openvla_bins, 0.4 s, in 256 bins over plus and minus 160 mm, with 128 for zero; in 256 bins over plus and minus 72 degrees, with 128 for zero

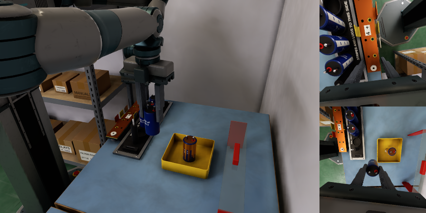R -24 24 667, 4 86 51, 88 22 -43, 44. L -97 -8 1057, 3 86 52, -94 -14 30, 64. Base. Camera 557, -3 -86 -52

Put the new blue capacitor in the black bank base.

99 93 189 128 118 123 68 128 128 128 128 128 128 127 128 128 128
